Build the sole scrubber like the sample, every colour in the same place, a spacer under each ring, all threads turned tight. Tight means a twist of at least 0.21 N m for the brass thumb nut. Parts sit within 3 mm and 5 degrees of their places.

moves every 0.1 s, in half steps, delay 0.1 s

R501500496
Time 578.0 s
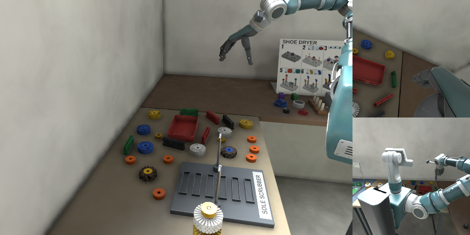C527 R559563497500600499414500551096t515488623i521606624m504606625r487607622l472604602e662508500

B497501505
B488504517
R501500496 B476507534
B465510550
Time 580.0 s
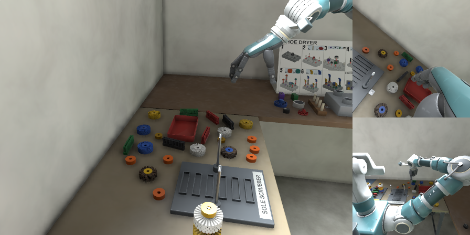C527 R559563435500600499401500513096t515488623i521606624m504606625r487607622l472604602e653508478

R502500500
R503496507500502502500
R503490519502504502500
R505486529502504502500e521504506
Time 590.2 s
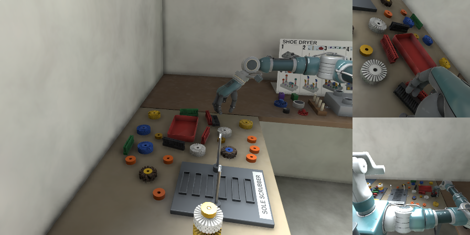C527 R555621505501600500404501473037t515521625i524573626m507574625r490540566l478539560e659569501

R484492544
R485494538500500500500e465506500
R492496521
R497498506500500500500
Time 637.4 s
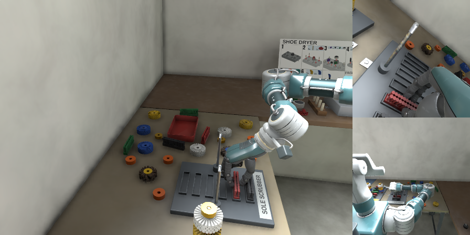C527 R545625391499600497402499520014t514530624i524559626m506560625r490543556l478541551e592577468

R500502498t500498500i500502500m500502500
R500498498t500497500i500503500m500503500
R500492498t501495500i500508500m500506500r500500503l501498502
R500486498t501497500r500498506l501498505
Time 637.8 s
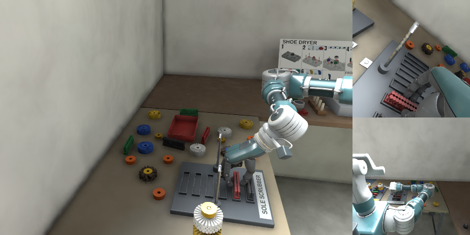C527 R544624391499600497402499520019t514528624i524561626m506562625r490543556l478541551e592577468

R500476498t501500500i500504499r500499503l501498505
R502470498r500498505
R502478498r500499504l500500502
Rr500498503l500500502
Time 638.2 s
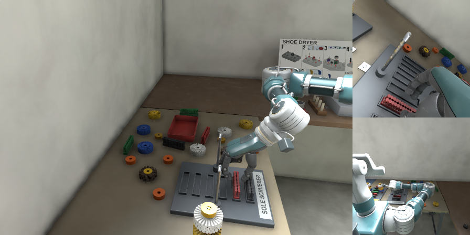C527 R544619391499600497402499520025t515526624i524567625m506567625r490541563l479539557e591574468

Rr500500502
Rr500500502l500500502
R503498496
R503480496
R502462498
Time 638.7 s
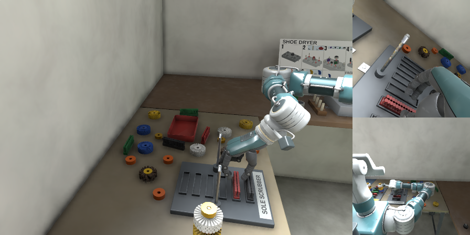C527 R544618391499600497402499521025t515527624i524567625m506567625r490540566l478539559e591574468

R502454498
R502458498
R501474496
hold
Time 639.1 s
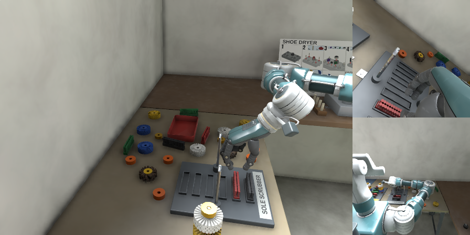C527 R544609391499600497402499520025t515527624i524567625m506567625r490540566l478539559e591570468

hold
hold
B503500500
B512499500
B525498500
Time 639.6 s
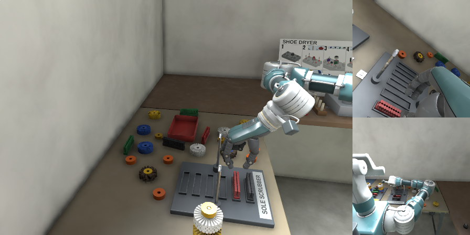C527 R544609391499600497402499520025t515527624i524567625m506567625r490540566l478539559e590569468

B537498500
B543497500
B542497500
B535498501
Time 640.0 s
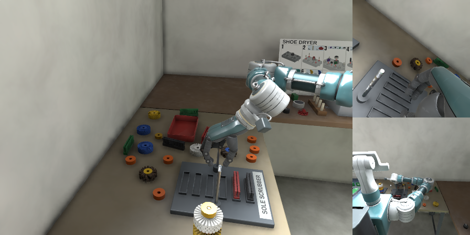C527 R528609394499600498402499521025t515527624i524567625m506567625r490540566l478539559e577569470

B523499500
B510499500
R507498497
hold
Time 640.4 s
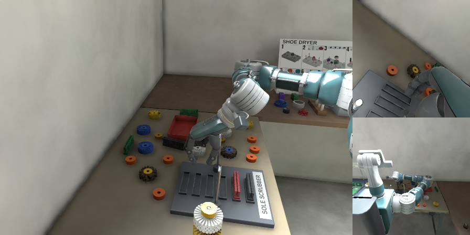C527 R520609396499600497402499520025t515527624i524567625m506567625r490540566l478539559e566569473

hold
hold
hold
hold
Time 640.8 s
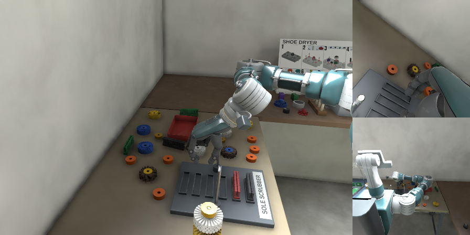C527 R521609396499600497402499520025t515527624i524567625m506567625r490540566l478539559e567569473

hold
R483504515t500495500i500505500m500505500
R464506532t500494500i500506500m500506500
R444508551500498500500
R435508559
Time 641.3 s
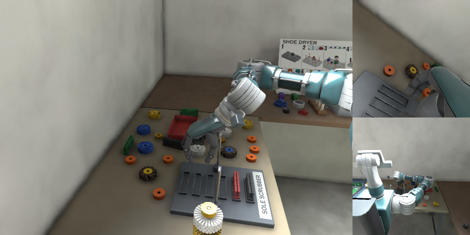C527 R515610401499600498402499520034t515522625i524572625m506572625r490540566l478539559e569570476

R429510567502498500500
R427510566502498500500e515498517
R425510566e514496515
R427510566500498500500
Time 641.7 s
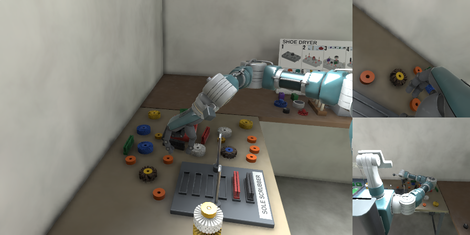C527 R502611413500600498402500519037t515521624i524573625m506573625r490540566l478539559e572571479

R427512566500496500500
R427510566
R428508564502498502500
R428510564502498502500
